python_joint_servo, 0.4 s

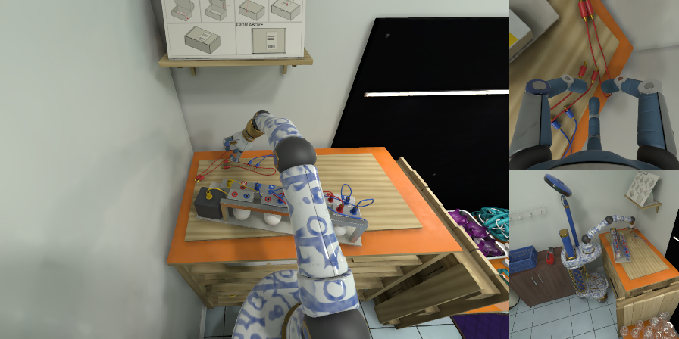R joints -7 58 2 56 37 53 -19, 728 218 981, 23 54 -81, 95 5 30, 23, tips 0 -20 133, 17 10 133, -17 10 133. Torso joints 571. Base. Head -3 46. Camera 21 147 1597, 70 -4 -72, -5 -100 0
arm.servo_j([-0.118, 1.009, 0.038, 0.969, 0.641, 0.923, -0.338])
arm.gripper.move(0.023)
arm.move_thumb(0.000, -0.020, 0.133)
arm.move_index(0.017, 0.010, 0.133)
arm.move_middle(-0.017, 0.010, 0.133)
torso.move(0.571)
base.move(0.000, 0.000, 0.000)
head.move(-0.052, 0.799)

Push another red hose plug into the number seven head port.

arm.servo_j([-0.185, 1.117, -0.038, 0.779, 0.568, 0.974, -0.175])
arm.gripper.move(0.024)
arm.move_thumb(0.000, -0.019, 0.133)
arm.move_middle(-0.016, 0.009, 0.133)
head.move(-0.052, 0.801)
